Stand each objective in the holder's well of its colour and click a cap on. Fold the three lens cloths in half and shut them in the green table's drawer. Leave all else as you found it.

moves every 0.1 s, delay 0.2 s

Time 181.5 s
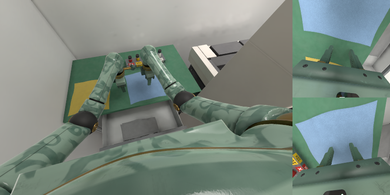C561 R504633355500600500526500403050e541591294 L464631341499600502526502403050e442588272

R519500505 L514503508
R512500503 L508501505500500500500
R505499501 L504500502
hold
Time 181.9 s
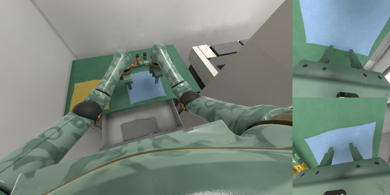C561 R516633358499600500526500403050e548592295 L473633347500600500526500404050e447581279

hold
hold
R500501500 L500501500
R500503500 L500503500
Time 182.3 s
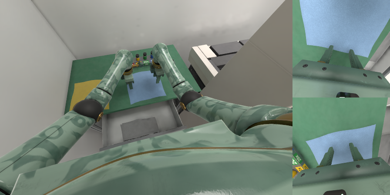C561 R517633358500600500526500403050e549592295 L474633347500600500526500403050e448580279

R501506500 L501506500
R502509500 L501508500
R502512500500499500500 L502510500
R501512501 L502511500
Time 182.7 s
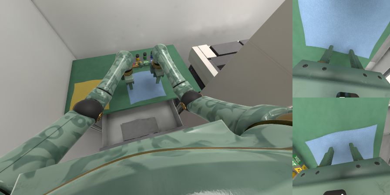C561 R517635359500600500526500403050e549592295 L474635347500600500526500403050e448580279

R501511501 L501511500
R501509501 L501509500
R501507500 L501506500
R501504500 L501504500
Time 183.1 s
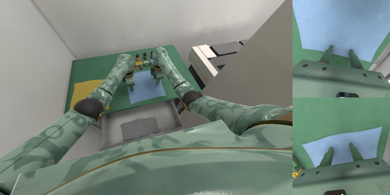C561 R518640359500600500527500404050e550592295 L475640347500600500526500403050e449579280

hold
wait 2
R500500499
R500501499 L500502500
R500502500 L500503500
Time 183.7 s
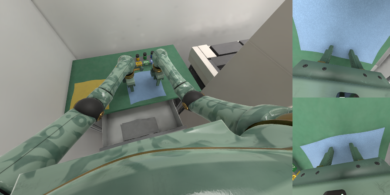C561 R518642359500600500527500404050e551592295 L475641348500600500526500403050e450579280

R500503500 L501503499
R500503500 L500503499
R500503500500500499500
hold
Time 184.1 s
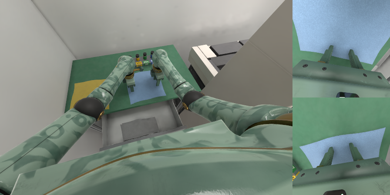C561 R518643359500600500526500404050e551593295 L475642348500600500526500403050e450578281

hold
R500504500500500500497 L501503499500500500497
R500503500
R500503499500500500497 L500503499500500500497
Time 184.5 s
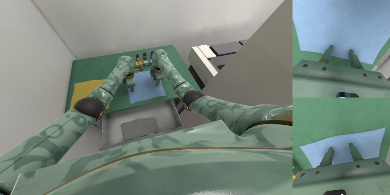C561 R518643360500600500526500404050e551592296 L475642348500600500526500403050e450578281

L500503500
R500502499500500500497 L500503500500500499497
hold
R500503500500500500497 L500503500500500500497
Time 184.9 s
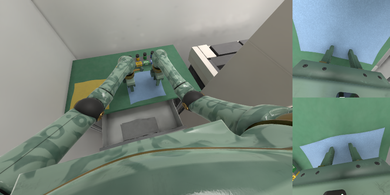C561 R518643360500600500526500404045e551593296 L475642348500600500526500403046e450578281

hold
R500503500500500500497 L500502499500500500497
hold
R500502500500500500497 L500503500500500500497
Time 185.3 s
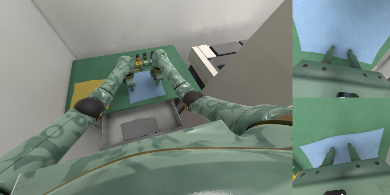C561 R518643360500600500526500404041e551593295 L475642348500600500526500403041e450578281

hold
R500503500500500500497 L500503500500500500497
hold
R500503500500500500497 L500503500500500500497
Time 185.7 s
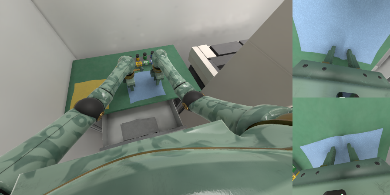C561 R518643360500600500526500404037e551593295 L475642348500600500526500403037e450578281

hold
R500503500500500500497 L500502500500500500497
hold
R500502499500500500497 L500503499500500500497
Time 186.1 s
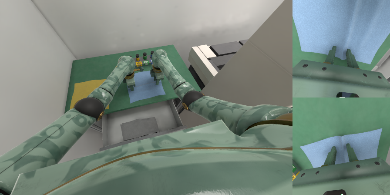C561 R518643360500600500526500404033e551593296 L475642348500600500526500403032e450578281

hold
R500503500500500500497 L499503499500500500497
hold
R500503500500500500497 L499503500499500500497
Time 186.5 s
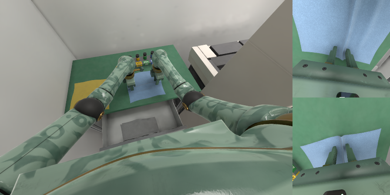C561 R518643359500600500526500404028e551593295 L475642348500600500526500403028e450579280

hold
R501503500500500500497 L500503500500500500497
hold
R500503499500500500497 L500503499500500500497
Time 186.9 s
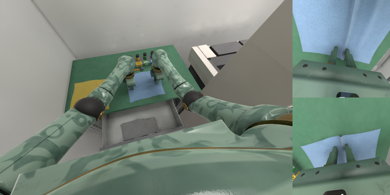C561 R518643360500600500526500404024e551593295 L475642348500600500526500403023e450578281

hold
R500502500500500500497 L499503499500499500497
R500503500
R500503500500500500497 L499503499499500500497
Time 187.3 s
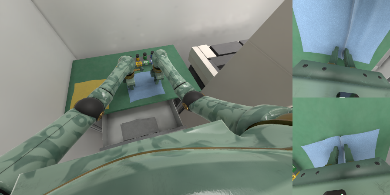C561 R518643360500600500526500404019e551593295 L475642348500600500526500403019e450578281

hold
R500503500500500500497 L500504500500500500497
hold
R500503500500500500497 L500503499500500500497
